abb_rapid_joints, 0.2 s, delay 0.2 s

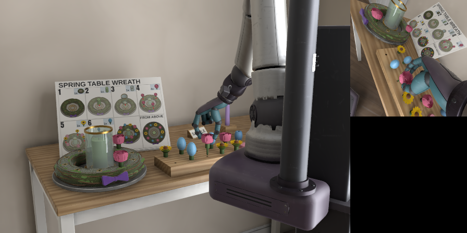R joints 41 16 -3 128 67 36 -117, 383 -168 911, 0 0 -100, 96 28 0, 34, tips 15 21 124, 24 69 126, 6 70 125, -10 40 61, -21 40 55. Torso joints 647. Base. Camera -348 844 1273, 64 -74 -23, -76 -65 -1
MoveAbsJ [41.5,15.9,-3.3,127.6,66.7,35.8,-116.5], vmax, fine, tool0;
g_MoveTo 33.7;
Set_thumb [14.7,20.9,124.3];
Set_index [24.3,69.1,125.5];
Set_middle [6.3,70.1,125.3];
Set_ring [-9.9,40.0,60.9];
Set_little [-21.1,39.6,55.0];
Set_torso [647.2];
Set_base [0.0,0.0,0.0];

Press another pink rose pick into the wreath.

MoveAbsJ [34.4,10.2,-3.5,117.2,50.2,41.5,-91.7], vmax, fine, tool0;
g_MoveTo 18.9;
Set_thumb [16.7,38.0,121.2];
Set_index [23.0,59.6,123.4];
Set_middle [6.0,62.7,123.2];
Set_ring [-9.9,41.0,57.2];
Set_little [-21.3,40.7,51.8];
